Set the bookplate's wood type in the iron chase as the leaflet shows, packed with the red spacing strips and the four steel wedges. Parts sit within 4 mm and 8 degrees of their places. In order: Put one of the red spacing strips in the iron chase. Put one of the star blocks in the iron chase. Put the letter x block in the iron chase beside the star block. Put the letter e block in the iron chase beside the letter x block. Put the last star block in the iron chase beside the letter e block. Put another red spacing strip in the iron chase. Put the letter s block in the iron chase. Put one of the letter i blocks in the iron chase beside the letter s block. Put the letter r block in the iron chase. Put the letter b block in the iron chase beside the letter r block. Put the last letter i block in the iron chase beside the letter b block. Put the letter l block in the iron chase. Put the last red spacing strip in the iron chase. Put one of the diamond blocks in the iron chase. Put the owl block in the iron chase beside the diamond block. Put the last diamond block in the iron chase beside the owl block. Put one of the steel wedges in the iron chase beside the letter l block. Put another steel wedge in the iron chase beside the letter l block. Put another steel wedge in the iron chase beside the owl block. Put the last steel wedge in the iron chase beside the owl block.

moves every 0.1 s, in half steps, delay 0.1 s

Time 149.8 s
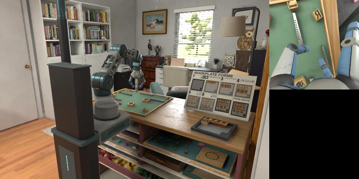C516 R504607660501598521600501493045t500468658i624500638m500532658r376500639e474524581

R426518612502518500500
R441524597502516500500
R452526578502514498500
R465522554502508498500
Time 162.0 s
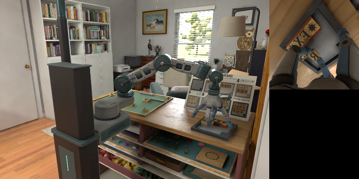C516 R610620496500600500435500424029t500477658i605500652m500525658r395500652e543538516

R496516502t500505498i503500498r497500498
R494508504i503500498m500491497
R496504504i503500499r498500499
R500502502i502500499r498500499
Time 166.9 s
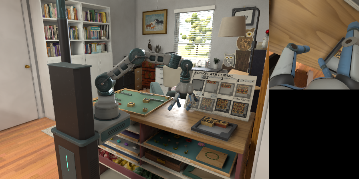C516 R575607524501600501565500424045t500468657i624500638m500532657r376500639e504529533

R415500554498410502500e421478512
R415500554498410502500e425472512
R415500552500412502500e431458514
R417500552500412502500e433460512
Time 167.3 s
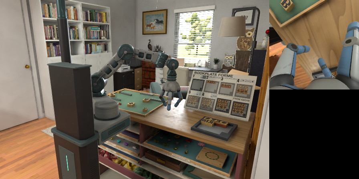C516 R557607535501600500598499481045t500468657i624500638m500532657r376500639e487522536

R417500554500410502500e435464513
R415502554500410502500
R419508552500412500500
R421514550500414500500
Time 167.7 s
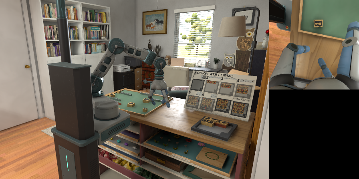C516 R539608546500600500589499545045t500468657i624500638m500532657r376500639e473514538

R425520546500422502500e456486506
R438524539498436502500
R456522530500452502500
R471516518500468500500
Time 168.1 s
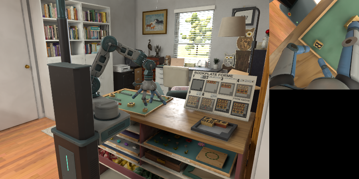C516 R524612556500600500550500586045t500468657i624500638m500532657r376500639e462511539

R485510509500484500500
hold
hold
hold
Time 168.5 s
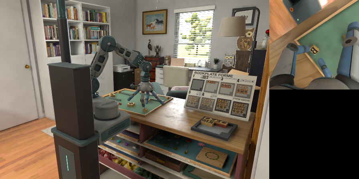C516 R519614559500600500536500593045t500468657i624500638m500532657r376500639e461511539

R500518500500500500500
R500536500
R500540500
R500532500
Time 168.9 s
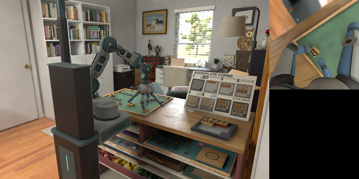C516 R519619559500600500536500593045t500468657i624500638m500532657r376500639e462512540

R500524498
R500514500t500505500m500496500
R500506500
R500502500t500505500m500496500
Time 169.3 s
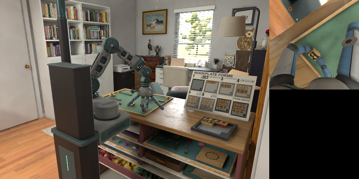C516 R520623559500600500537500593040t500471657i624500638m500530657r376500639e465514541

Rt500505500m500496500
Rt500505500m500496500
Rt500505500m500496500
Rt500501499m500498499
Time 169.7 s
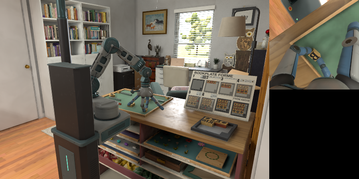C516 R520623558500600500537500593031t500476658i624500638m500526658r376500639e465514541

Rt500503498i497500503m500493497r502500502
Ri493500506r505500505
Rt500505498m500493497r507500506
Ri493500505r507500506
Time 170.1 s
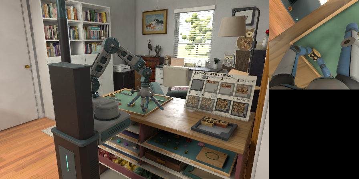C516 R520623558500600500536500593030t500476657i620500642m500525657r379500641e465514541

Ri493500505
Ri493500505r504500503
R500496500i493500505
R500478500i493500505
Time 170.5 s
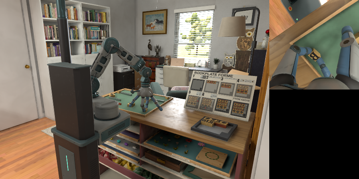C516 R520623558500600500537500593030t500476657i612500648m500525657r386500647e465514541

R502456500r503500502
R506434494500508500500
R515426489500518500500r503500502
R531446478500532502500i501500499r503500502
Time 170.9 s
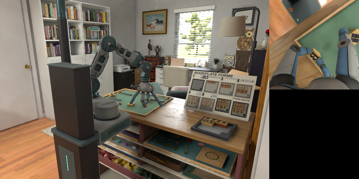C516 R520613558501600500540500592030t500476657i606500652m500525657r389500648e461511539

R548472467500548502500
R564492455500566502500
R575498448500578500500i498500501r502500501e558516497
R583500442500586500500
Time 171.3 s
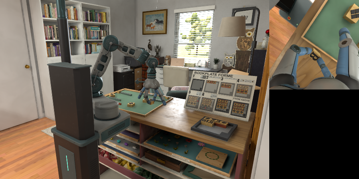C516 R531607550500600500573500569030t500476657i607500651m500525657r391500650e465511539

R585500438500588500500
R585500438500588500500r503500501
R585500440500588498500
R585500440500590498500
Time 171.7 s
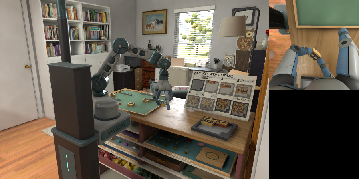C516 R549607538499600500599501511030t500476657i605500652m500525657r394500651e481515539

R585500440500590498500
R585500440500588500500e575530480
R583500438500588498500e575534476
R583502438498588498500
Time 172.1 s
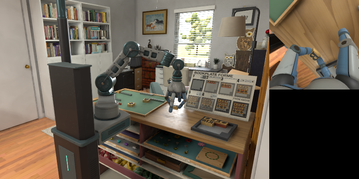C516 R568607525499600500585501447030t500476657i605500652m500525657r395500652e498520536

R585500440498590498500
R585500440500590498500
R585500438500588498500
R585502438500588498500
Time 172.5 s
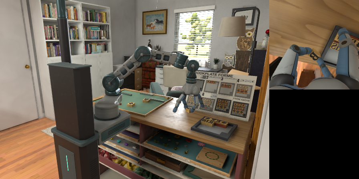C516 R586607512499600500534500406030t500476657i605500652m500525657r395500652e515526530

R585506440500588498500
R581516442500588498500e580548456
R579526444500584498500
R569532452500572498500
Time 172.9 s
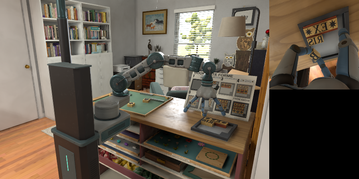C516 R604609500499600500470500405030t500476657i605500652m500525657r395500652e533535522

R556534461500556498500
R537528474500538498500
R523520487500524498500
R510510495
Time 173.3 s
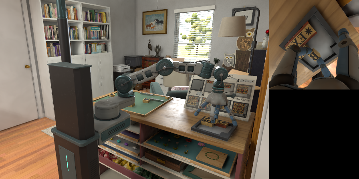C516 R614615492499600500437499422030t500476657i605500652m500525657r395500652e546543514

hold
hold
R498500502500500498500
hold
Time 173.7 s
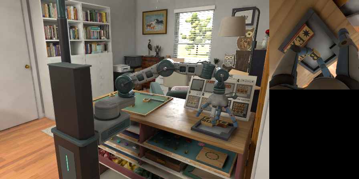C516 R615616492500600500435500424030t500476657i605500652m500525657r395500652e547544513

hold
R502514500
R502530502t500503499m500494498r499500500
R502534502i501500499
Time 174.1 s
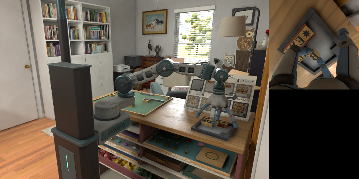C516 R615618492500600500435500424030t500476657i605500652m500525657r395500652e546544513

R500528502i502500498m500495498r498500499
R496516502i503500498r497500499
R496508504t500503499i503500498r497500498
R496504504i503500499r498500498
